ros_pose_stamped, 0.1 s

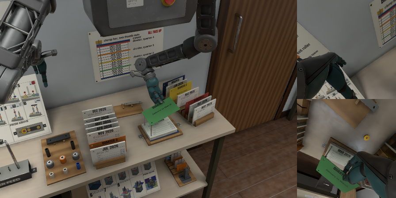R 98 -139 138, -100 -1 -3, 4 -18 -98, 0, tips 15 41 124, 22 54 125, 3 52 125, -10 43 56. L 284 348 295, 0 0 -100, -100 0 0, 96, tips 15 12 123, 21 -106 124, 4 -106 125, -13 -107 122. Base. Camera -777 295 915, 73 -31 -61, -39 -92 0
right_pose: {position: {x: 0.0977, y: -0.1389, z: 0.1377}, orientation: {x: -0.550, y: -0.462, z: 0.538, w: 0.441}}
right_gripper: {position: 0.0000}
right_thumb: {thumb_x: 0.0149, thumb_y: 0.0413, thumb_z: 0.1241}
right_index: {index_x: 0.0224, index_y: 0.0537, index_z: 0.1249}
right_middle: {middle_x: 0.0031, middle_y: 0.0515, middle_z: 0.1249}
right_ring: {ring_x: -0.0100, ring_y: 0.0427, ring_z: 0.0557}
left_pose: {position: {x: 0.2838, y: 0.3475, z: 0.2952}, orientation: {x: -0.707, y: 0.707, z: 0.000, w: 0.000}}
left_gripper: {position: 0.0960}
left_thumb: {thumb_x: 0.0151, thumb_y: 0.0120, thumb_z: 0.1231}
left_index: {index_x: 0.0211, index_y: -0.1057, index_z: 0.1242}
left_middle: {middle_x: 0.0040, middle_y: -0.1062, middle_z: 0.1253}
left_ring: {ring_x: -0.0125, ring_y: -0.1069, ring_z: 0.1215}
base: {forward: 0.0000, left: 0.0000, turn_left: 0.000}

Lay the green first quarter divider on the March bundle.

right_pose: {position: {x: 0.0977, y: -0.1389, z: 0.1316}, orientation: {x: -0.551, y: -0.462, z: 0.538, w: 0.440}}
right_thumb: {thumb_x: 0.0169, thumb_y: 0.0623, thumb_z: 0.1151}
right_index: {index_x: 0.0208, index_y: 0.0433, index_z: 0.1206}
right_middle: {middle_x: 0.0048, middle_y: 0.0405, middle_z: 0.1189}
left_pose: {position: {x: 0.2836, y: 0.3474, z: 0.2954}, orientation: {x: -0.707, y: 0.707, z: 0.000, w: 0.000}}
base: {forward: 0.0000, left: 0.0001, turn_left: 0.000}
